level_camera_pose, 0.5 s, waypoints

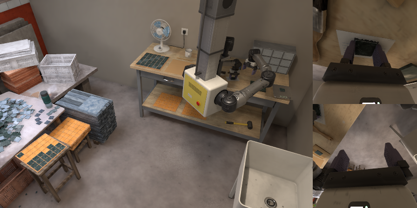R 827 1076 1699, 0 100 0, 51 0 -86, 94. L 806 1325 1955, -1 100 0, 100 1 -4, 47. Base. Camera 2222, 0 65 76, 100 1 0
R707769675500600500551500414094 L701831739499600500600501496047 B500500500

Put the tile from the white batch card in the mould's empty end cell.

L698811736500600500600500495042 B500501500
